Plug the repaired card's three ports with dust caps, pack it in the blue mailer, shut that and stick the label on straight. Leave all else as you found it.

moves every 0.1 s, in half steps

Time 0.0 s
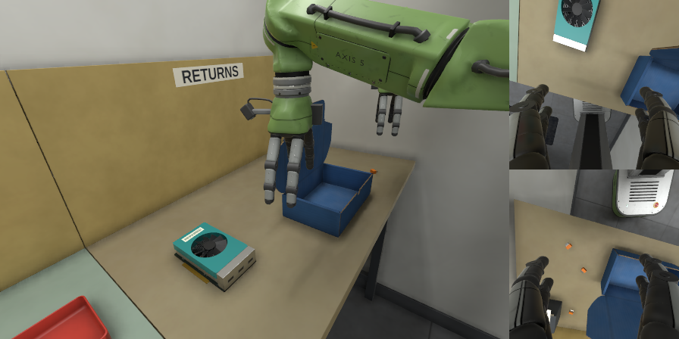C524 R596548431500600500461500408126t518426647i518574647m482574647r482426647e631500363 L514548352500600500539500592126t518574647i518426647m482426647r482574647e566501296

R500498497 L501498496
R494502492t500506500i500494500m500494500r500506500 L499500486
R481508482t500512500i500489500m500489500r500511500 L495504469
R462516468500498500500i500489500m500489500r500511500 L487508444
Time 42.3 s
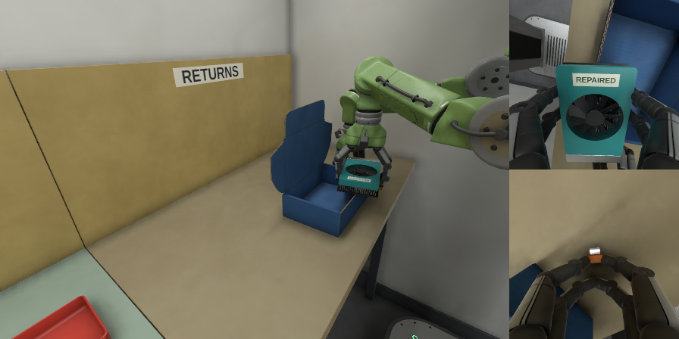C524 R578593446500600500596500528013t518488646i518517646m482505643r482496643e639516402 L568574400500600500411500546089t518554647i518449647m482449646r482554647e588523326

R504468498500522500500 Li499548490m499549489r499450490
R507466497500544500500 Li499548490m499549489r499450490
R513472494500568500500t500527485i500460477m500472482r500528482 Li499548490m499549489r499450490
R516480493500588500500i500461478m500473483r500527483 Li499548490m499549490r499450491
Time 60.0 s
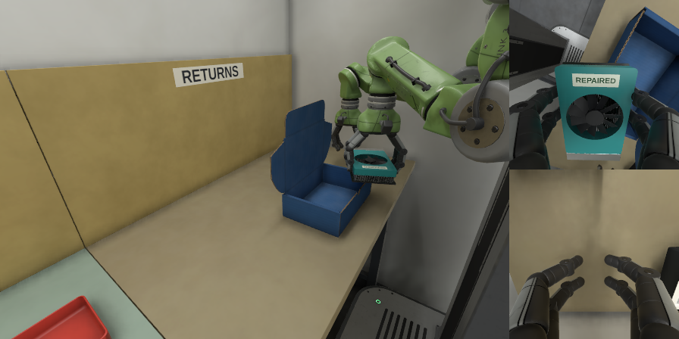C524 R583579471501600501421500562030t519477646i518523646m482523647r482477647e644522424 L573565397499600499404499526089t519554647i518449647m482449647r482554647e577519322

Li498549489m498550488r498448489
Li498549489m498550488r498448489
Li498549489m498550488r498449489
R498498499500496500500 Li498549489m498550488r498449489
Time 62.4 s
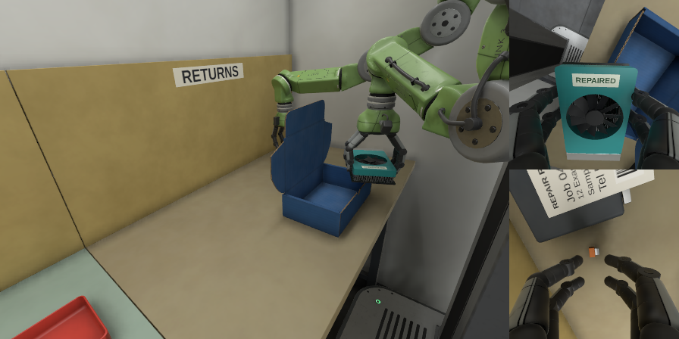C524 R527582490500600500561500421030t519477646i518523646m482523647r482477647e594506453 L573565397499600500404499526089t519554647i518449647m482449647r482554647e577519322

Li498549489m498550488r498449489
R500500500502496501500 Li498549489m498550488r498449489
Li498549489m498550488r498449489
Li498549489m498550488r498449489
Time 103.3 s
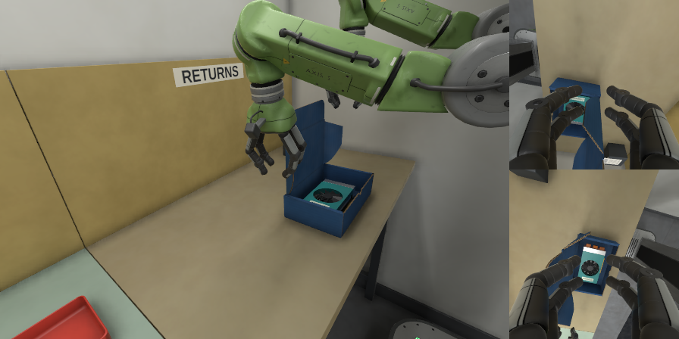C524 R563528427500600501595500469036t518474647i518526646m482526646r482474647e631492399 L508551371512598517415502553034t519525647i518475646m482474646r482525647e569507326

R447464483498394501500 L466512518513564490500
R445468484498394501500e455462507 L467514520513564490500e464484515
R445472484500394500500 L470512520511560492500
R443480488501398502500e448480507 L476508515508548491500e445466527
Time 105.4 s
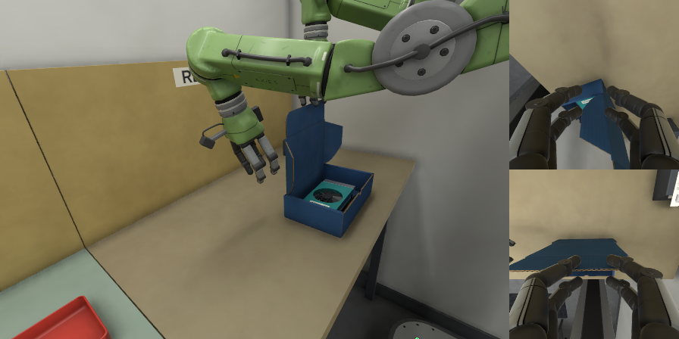C524 R540526425501600499562500579036t518474647i518526646m482526646r482474647e612480403 L500554377530594515455500590034t519525647i518475646m482474646r482525647e551498333

R501546502
R503548500502500503500
R506542498508500511500
R508530497519500521500
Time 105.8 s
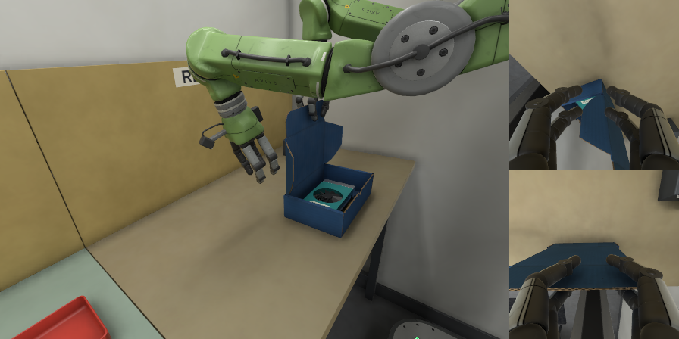C524 R540535425496600502562500579036t518474647i518526646m482526646r482474647e614487402 L500554377530594515455500590034t519525647i518475646m482474646r482525647e551498333

R509516496528500534500
R512506493535500543500
R514502492537500549500
R514502489539500551500
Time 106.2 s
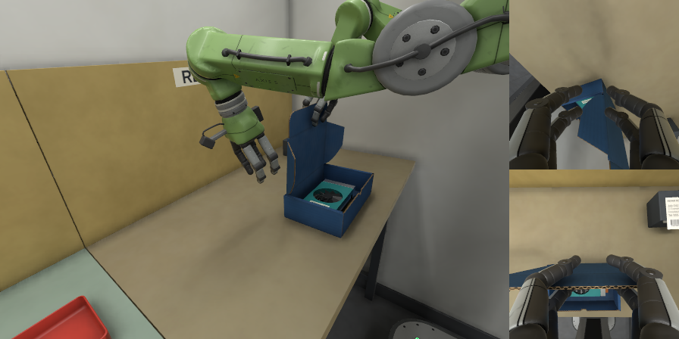C524 R541537424466590526562500578036t518474647i518526646m482526646r482474647e632501394 L500554377530594515455500590034t519525647i518475646m482474646r482525647e551498333

R513504490540500550500
R513506490540500550500
R511508494540500550500t500500499
R509512496540500550500
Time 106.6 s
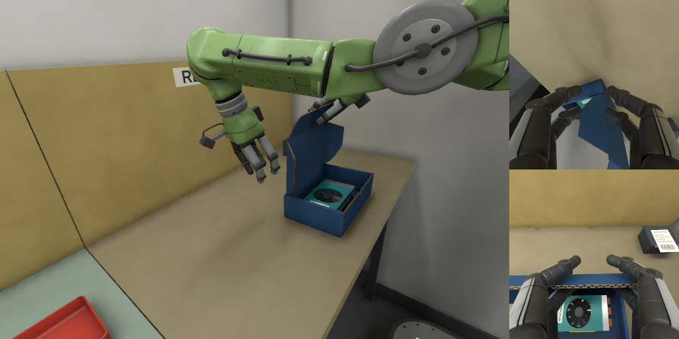C524 R543537423439563548562500578036t518474647i518526646m482526646r482474647e655511389 L500554377530594515456500590034t519525647i518475646m482474646r482525647e551498334

R508514497541502551500i500501500
R508516497541500551500
R508518497541500551500
R505520496541500551500
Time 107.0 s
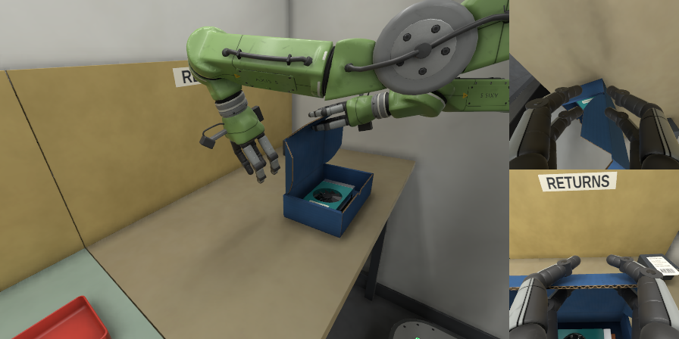C524 R544538422424522561563500578036t518473646i518526646m482526646r482474647e668517390 L500554377530594515455500590034t519525647i518475646m482474646r482525647e551498334

R502522499540500550500
R498524501540500550500
R498526501543500550500i500499500m500499500r500502500
R496524501541500551500t500505499i500492498m500492498r500509498
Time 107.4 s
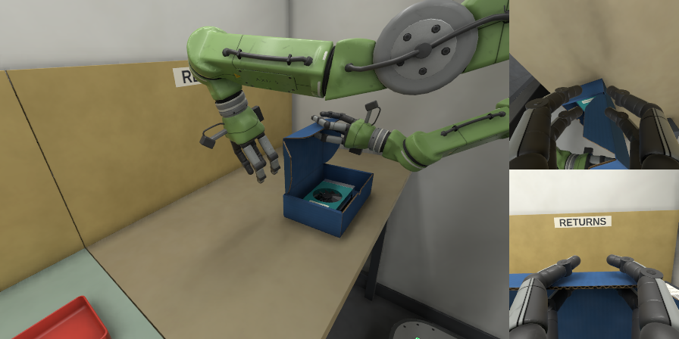C524 R544542423424477561563500578036t518474646i518526646m482525646r482475647e663524390 L500554377530594515455500590034t519525647i518475646m482474646r482525647e551498334

R494518502537498545500t500509498i500486496m500486496r500515496
R494512502531498537500t500510497i500484495m500485495r500515495e410512498
R497508500517500522500t500505499i500493498m500494498r500506498
R502502499504500505500t500500501i500501501m500502501r500497501
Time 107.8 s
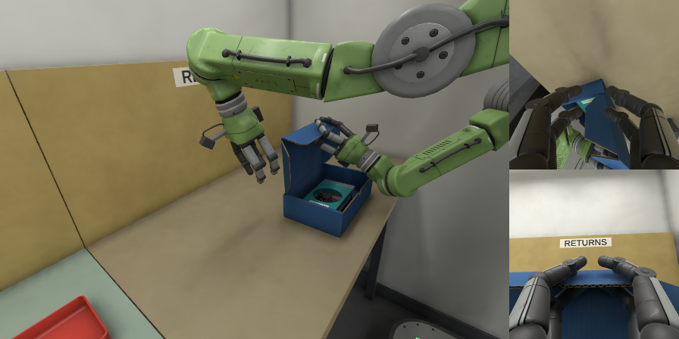C524 R543544422431452555562500579014t518483644i518513643m482512642r482488643e648527389 L500554377530594515455500590034t519525647i518475646m482474646r482525647e551498334

R506494498489502486500t500496502i500506503m500507503r500493503
R510490497477502473500t500495502i500506503m500508503r500492503
R511486494467502460500i500506502m500506502r500494502
R511484494462500453500t500497501i500505501m500505501r500495501
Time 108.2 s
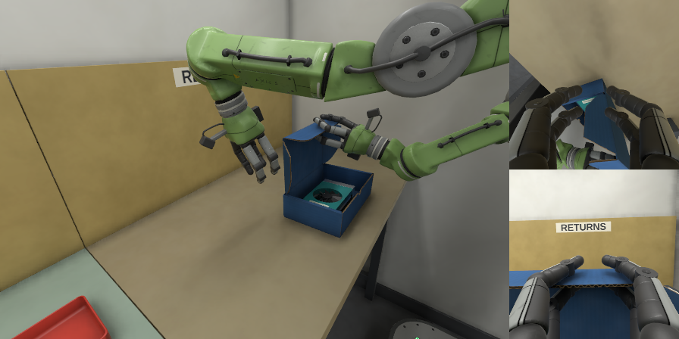C524 R545542422424480562563500578026t518478646i518520646m482520646r482480646e661526390 L500554377530594515455500590034t519525647i518475646m482474646r482525647e551498333

R510482493460498450500t500498500
R508484494458500451500i500503500
R510484493459500453500t500499500m500502500r500498500
R513482488463498455500
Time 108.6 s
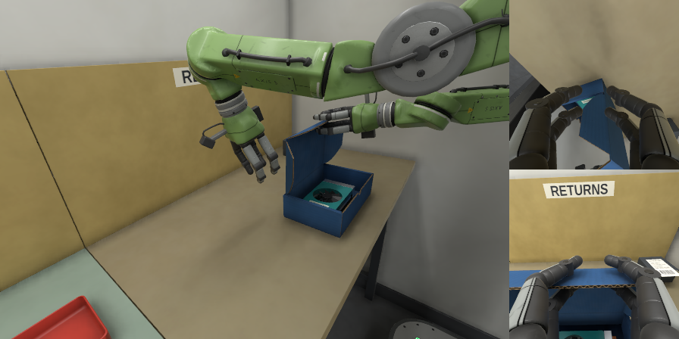C524 R546540421424524561563501578030t518476646i518523646m482523646r482477646e670520391 L500554377530594515455500590034t519525647i518475646m482474646r482525647e551498334

R526476475472498463500t500499500i500501500
R542470466479500476500t500498501i500503501m500503501r500497501
R556470468481504484500
R561472481479510489500i500502501m500502501r500498501
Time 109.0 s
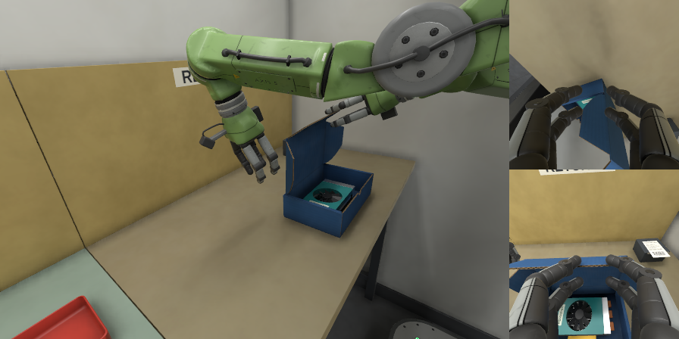C524 R555534414431546556564503577035t518474647i518525647m482525647r482475647e674514392 L500554377530594515455500590034t519525647i518475646m482474646r482525647e551498334

R562486509464522485500
R562498538447534480500
R560508560433544475500
R560514570427548473500
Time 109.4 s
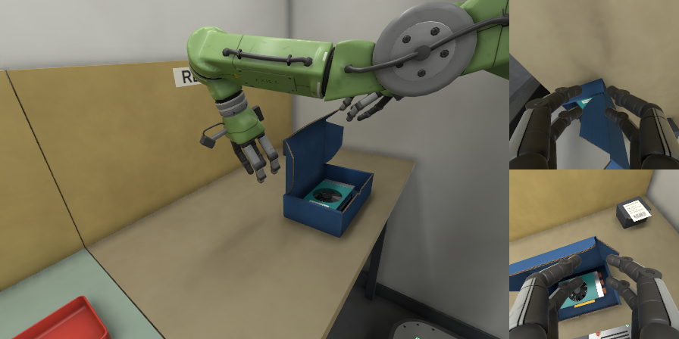C524 R568535422452575546581519555035t518474647i518526647m482526647r482474647e674510389 L500554377530594515455500590034t519525647i518475646m482474646r482525647e551498334

R554516575424550472500
R548520577424550472500
R529530578424550472500
R510540580427548473500
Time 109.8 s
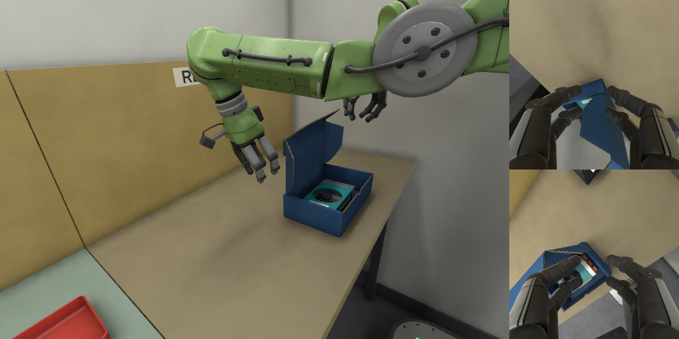C524 R577541437479598508597520512035t518474647i518526647m482526647r482474647e654505390 L500554377530594515455500590034t519525647i518475646m482474646r482525647e551498334

R493546580431546475500
R482548579435542477500
R471546575450532483500
R460540570466522488500
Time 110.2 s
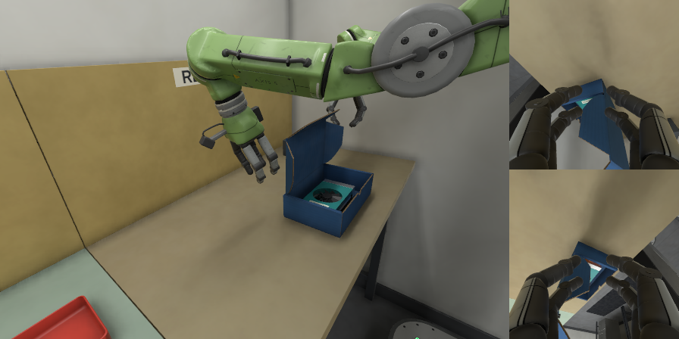C524 R571550452491595470598503480035t518474647i518526647m482526647r482474647e632499413 L500554377530594515455500590034t519525647i518475646m482474646r482525647e551498333

R461530552485512494500
R468518534
R484512515503502500500
R494504502
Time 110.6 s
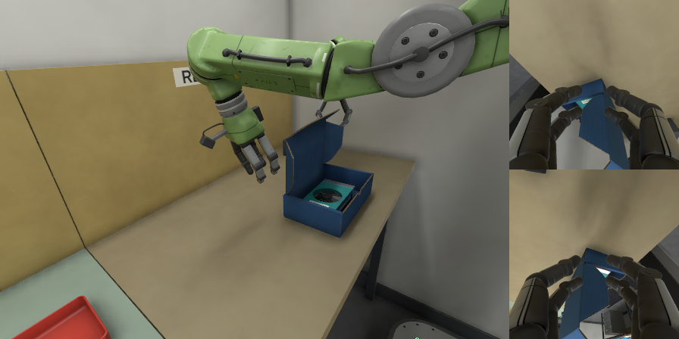C524 R566554459492594466597499477035t518474647i518526647m482526647r482474647e624496424 L500554377530594515456500590034t519525647i518475646m482474646r482525647e551498333

hold
hold
hold
hold
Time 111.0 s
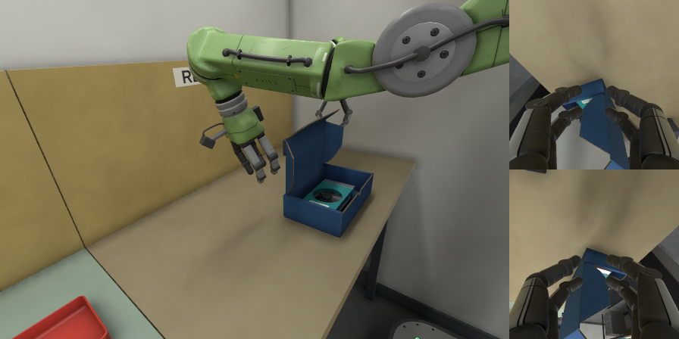C524 R565554459492594467597500476035t518474647i518526647m482526647r482474647e624497424 L500554377530594515455500590034t519525647i518475646m482474646r482525647e551498333

hold
R502500496
hold
hold
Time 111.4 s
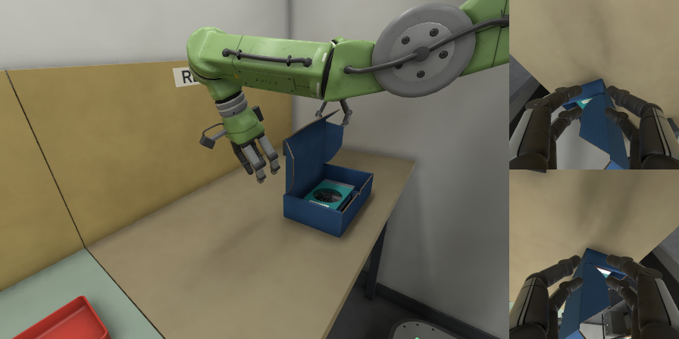C524 R565554459492594467597500476035t518474647i518526647m482526647r482474647e624497423 L500554377530594515455500590034t519525647i518475646m482474646r482525647e551498333

hold
R496500488 L510498507
R489500478 L520498517
R482498463 L532498529500502500500
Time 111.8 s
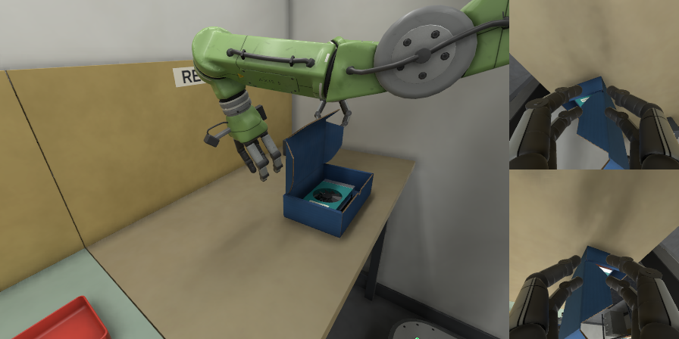C524 R564554456492594467597500477035t518474647i518526647m482526647r482474647e623497422 L503554380530594515456500590034t519525647i518475646m482474646r482525647e552499334

R478498454 L539500535
R475498451 L543500537
R478498454 L541498531
R484498459 L538498524
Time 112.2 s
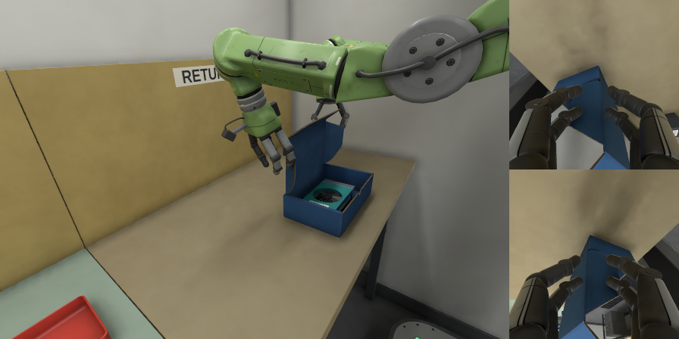C524 R558554446492594467597500477035t518474647i518526647m482526647r482474647e623499418 L511554387530594515456500590034t519525647i518475646m482474646r482525647e556501336

R492498463 L533498517
R499498468m500499500 L532498509
R503498470498502501500i500501500m500500499e501506494 L530498503t500501500i500499500r500501500e516498495
R512500473 L530500493
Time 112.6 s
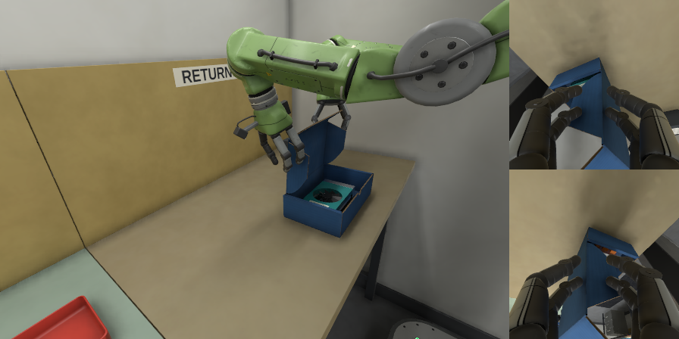C524 R558554440492594467597500476036t518474647i518526647m482526647r482474647e624501414 L517554389530594515456500590035t519526647i518475646m482474647r482526647e561502335

R521502474500502500500t500498500i500502500m500502500r500498500 L529504485500498500500t500502499i500498500m500499500r500503499
R526508475500504500500m500502500 L530508480500496500500t500502499i500498500m500498500
R526508475 L530508480t500502500i500498500r500503500
R527512477500504500500m500502500 L527510479499496498500m500498500
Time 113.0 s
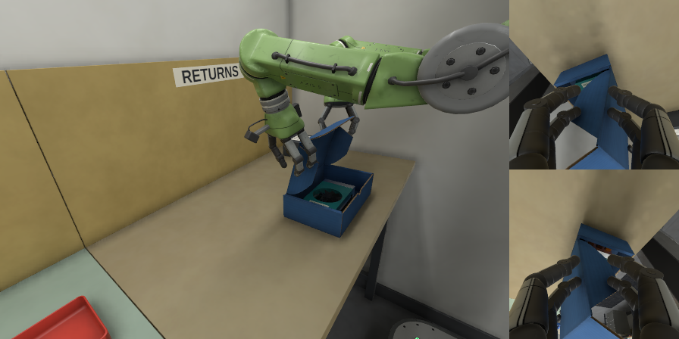C524 R563556436491594467597500474039t518472647i518528647m482528646r482472647e629504410 L522556385530594516455500589039t519528646i518472646m482472647r482529646e566504332

R526514478499504498500t500498499i500502499m500503500r500498499 L527514479499496498500t500503500i500496500m500496500r500504500
R524516479499504498500t500497499i500503499m500504500r500497499 L524518479500496500500t500503500i500497500m500496500
R526518481500504500500i500503500m500504500 L524518479500496500500m500496500
R524522482500506500500t500498500 L523520480500494500500
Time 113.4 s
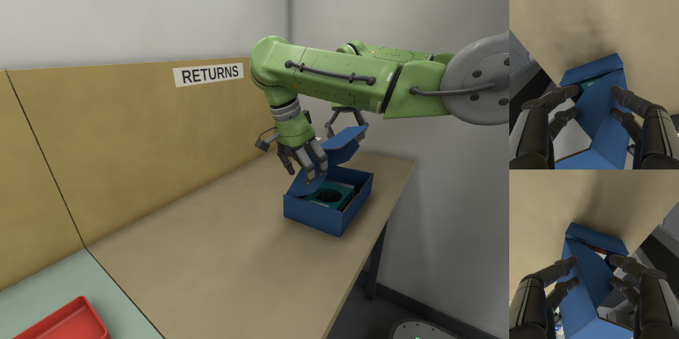C524 R568559432490594467596500471044t518470646i518530646m482532646r482467646e634507406 L527559381529594516452500587045t519531646i518470646m482468647r482534646e572507328

R522524483500506500500t500497500i500503500m500504500r500498500 L522522483500494500500t500502500i500498500m500496500r500501500
R520524483500506500500 L521526484500494500500
R520526483i500502500 L519528486i500498500
R519528486499504498500 L518528484499496498500r500499500
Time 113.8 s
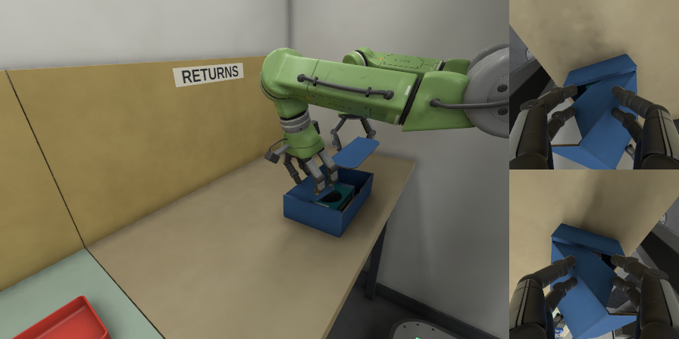C524 R572565428488594468595500467049t518467646i518532646m482536647r482465646e639510402 L531565378529594518449499586048t519532646i518468646m482464647r482535646e576510324

R517526490m500499500 L516526485m500502500r500498501
R516524491m500498500r500502500 L512522486m500503500r500497501
R512516493m500497500 L509518488m500503500r500496501
R508508497r500503501
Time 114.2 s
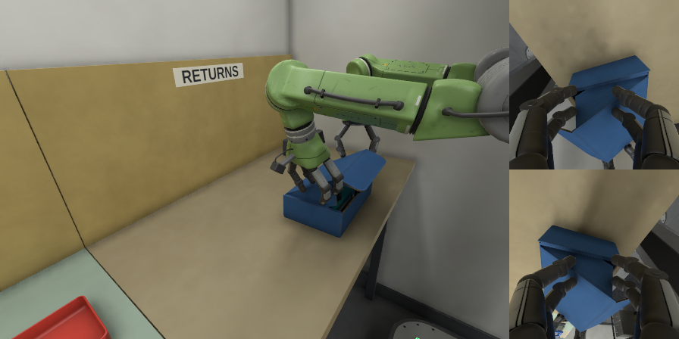C524 R574569427489594467594500466050t518467646i518533647m482534647r482465646e642512400 L533569376529594518448500585049t519532646i518468646m482466647r482536647e579512322

Lm500502500r500495500
Rr500503501
Rr500503500 Lr500494499
R502498499r500503500
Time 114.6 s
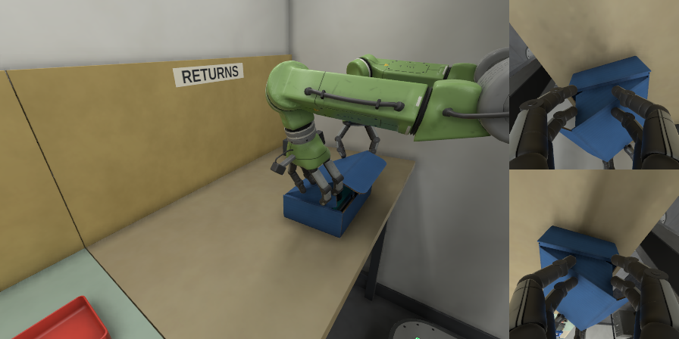C524 R574569427489594467594500466050t518467646i518533647m482533647r482466647e642512400 L533569376529594518448500585049t519532646i518468646m482467647r482535647e579512322

R503486500 Lr500494499
R507472502 Lr500494499
R509450498501502502500r500500499 Lr500494499
R510436490500508500500 Lr500494499
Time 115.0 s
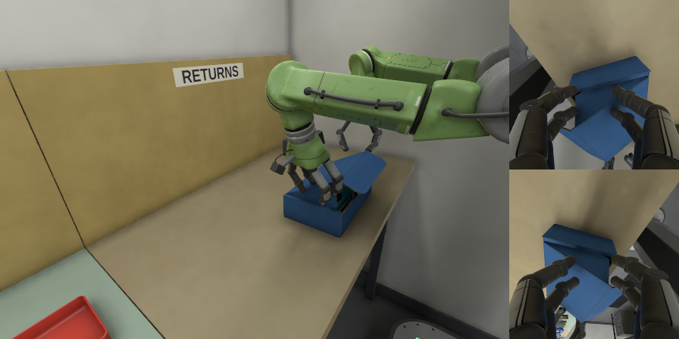C524 R575562427488594468594500465050t518467646i518533647m482533647r482469647e643510399 L533569376529594518448500585049t519532646i518468646m482467647r482534647e579512322

R506436475502526499500 Lr500494499
R504448462500550497500r500499500
R504462452499576496500 Lr500494499
R501474449499592496500
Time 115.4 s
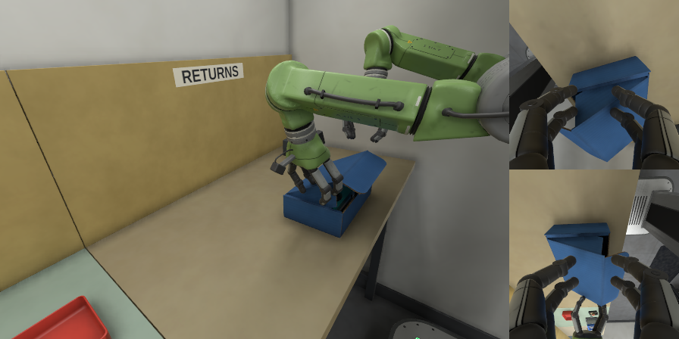C524 R576552420478595476571499430050t518467646i518533647m482533647r482468646e650511393 L533569376529594518448500585049t519532646i518468646m482467647r482533646e579512322

R497478447501598494500
R497478447501600494500
R498482444499600496500
R499490438499596496500t500502500i500497500m500497500r500503500
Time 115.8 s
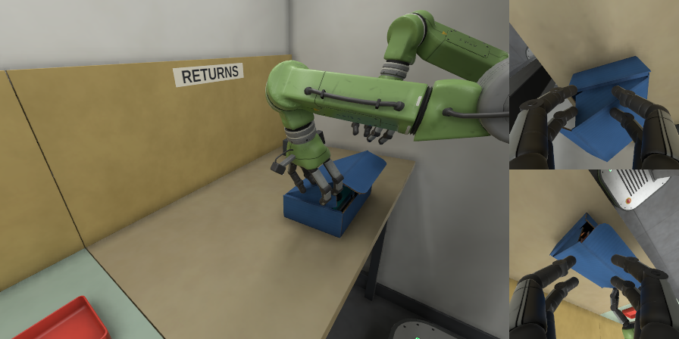C524 R575548409471596496508498400050t518467646i518533647m482533647r482468646e660515387 L533569376529594518448500585049t519532646i518468646m482467647r482533646e579512322

R500508424499590496500t500504500i500495500m500495500r500505500
R505524411499584496500t500504500i500495500
R506536405499576496500t500504500i500495500m500495500r500505500
R505542411499566498500t500501500i500498500m500498500r500501500
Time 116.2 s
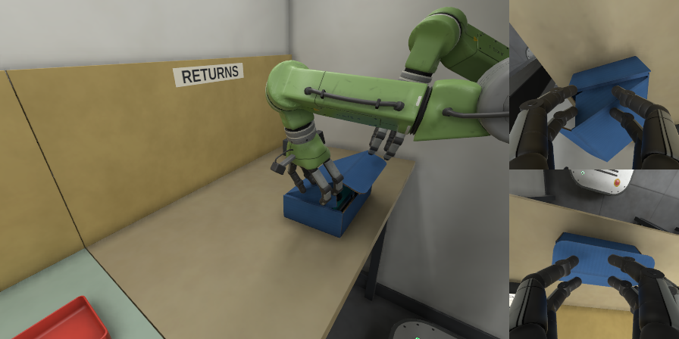C524 R576553391477596513452500412040t518471646i518527647m482528647r482473646e663517390 L533569376529594518448500585049t519532646i518468646m482467647r482533646e579512322

R500546440499546498500t500510498i500485496m500485496r500515496 Lr500495500
R494546472497526500500t500502500i500499500m500499500r500501500
R492542493t500507499i500489498m500490498r500510498
R494540502t500497501i500506502m500506502r500494502
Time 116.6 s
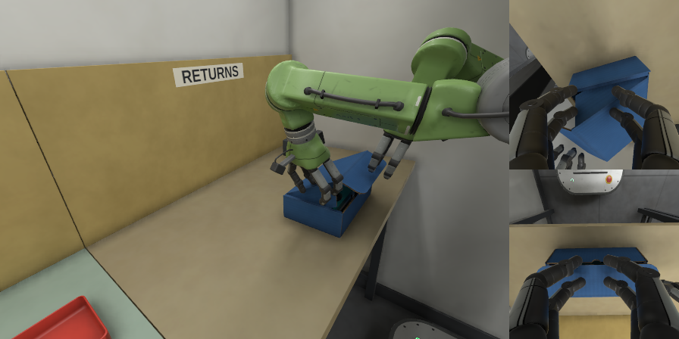C524 R574563386480597516437500422027t518477646i518520645m482521645r482480645e661520390 L533569376529594518448500585049t519532646i518468646m482467647r482532647e579512322

R494534505500500500500m500504501
R494530505
R493530508m500504501r500495501
R488528511m500504501r500496501 Lr500498500
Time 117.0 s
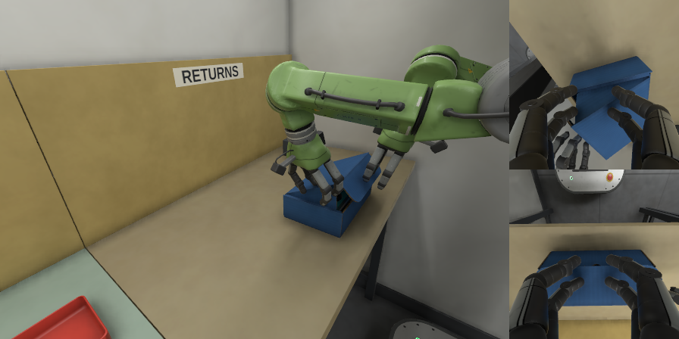C524 R573570387480597516437500422035t518474646i518525647m482524646r482476646e660521390 L533569375529594518448500585049t519532646i518468646m482467647r482529646e579512322

R484524515m500504501r500496501 Lr500501500
R482520516m500504501r500495501 Lr500504500
R484514515m500504501
R487510512m500504501r500495501
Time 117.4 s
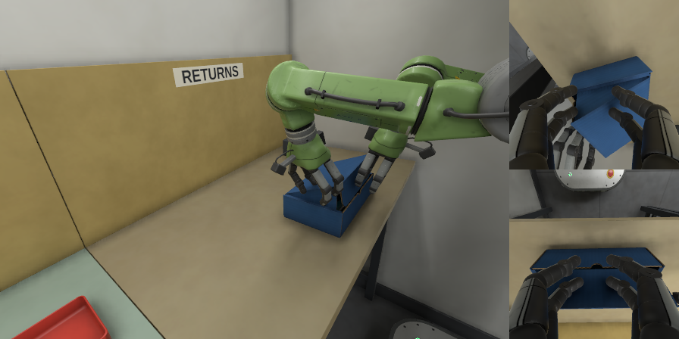C524 R569573390480597516437500422035t518474646i518525647m482526646r482475646e658522390 L533569375529594518448500585049t519532646i518468646m482467647r482531646e579512322

Lr500502500
hold
hold
R498502501 L502502499
R500506500 L503506498
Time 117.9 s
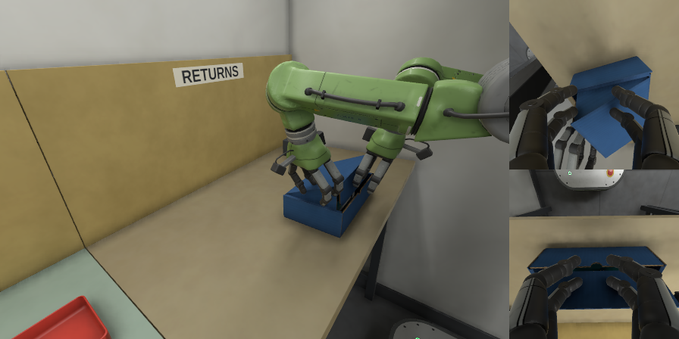C524 R569574390480597516437500422035t518474646i518525647m482527647r482473646e657522389 L533569375529594518448500585049t519532646i518468646m482467647r482533646e579512322

R503508500 L505510496
R504510499r500498501 L506510495
R505510496m500501500 L506510495
R505510496 L508512497
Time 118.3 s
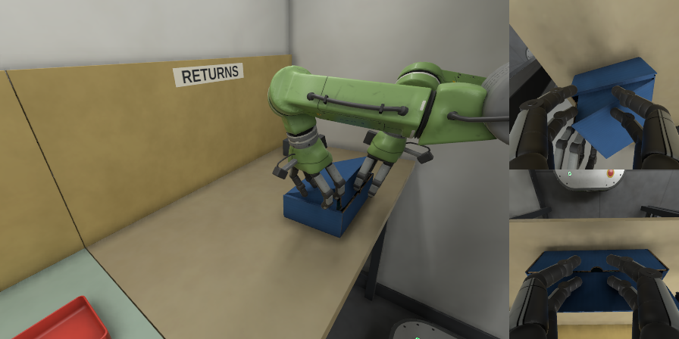C524 R569576390480597516437500422035t518474646i518525647m482528647r482472647e658522390 L534571375529594518448500585049t519532646i518468646m482467647r482534646e580513321

R503508498m500499500r500499501 L508514497
R503506498 L508514497r500499501
R503502498 L506514495
R503502500m500499500r500501500 L508514497
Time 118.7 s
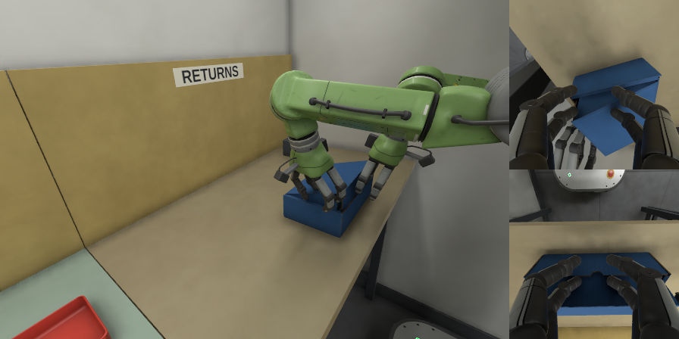C524 R570578389480597516437500422035t518474646i518525647m482527647r482472648e659522390 L534573374529594519448499585049t519532646i518468646m482467647r482534646e581513321

Rm500499500 L508514497r500498501
R500498500 L508514497
R504494495
R510490493500500500500r500502499 L506510498r500497501
